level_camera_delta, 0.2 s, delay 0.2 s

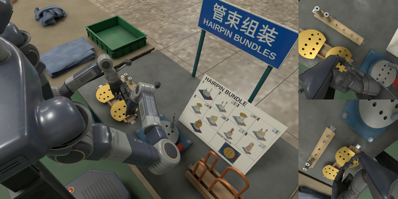R -115 791 706, -62 32 71, 15 94 -30, 96, tips 17 -37 106, 20 99 119, 4 130 108, -13 131 104, -32 127 81. L -108 801 674, 40 57 -72, 1 -79 -62, 51, tips 26 -18 124, 23 -70 124, 6 -98 127, -10 -40 66, -22 -39 60. Base. Camera 942, 0 76 66, 100 -1 0

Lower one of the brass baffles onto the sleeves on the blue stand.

R501513496502501501500t497501501i502534486m500499500r500500500l501498502 L471495550475481507492t499500499i500492502m501522497r500500499l501500499 B500500500
